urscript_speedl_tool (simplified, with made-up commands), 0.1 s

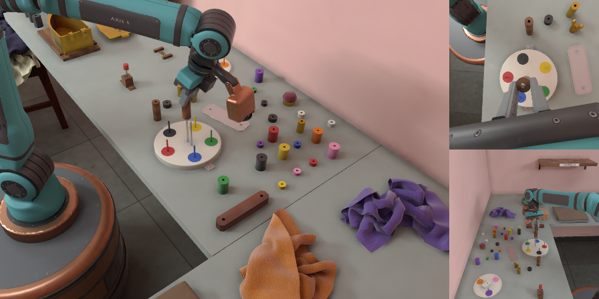R -78 645 870, -30 93 22, 59 0 81, 21. Base. Camera 817, 2 69 73, 100 -3 0

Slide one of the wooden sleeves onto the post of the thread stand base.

speedl(in_tool([-0.060, 0.002, 0.137, 0.00, 0.00, 0.00]), a=5)
rq_move(255)
set_base([0.000, 0.000, 0.00])
